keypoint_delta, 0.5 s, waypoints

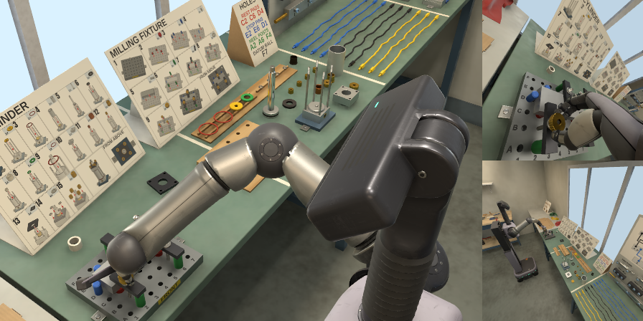R -235 887 689, 0 100 0, -31 0 95, 19, tips 5 24 103, 21 54 105, 5 57 105, -8 36 47. Base. Camera 1819, 0 65 76, 100 1 0

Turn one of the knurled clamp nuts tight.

R501499500490500517508500485t519528488i496487495m500487495r500499500 B500501500
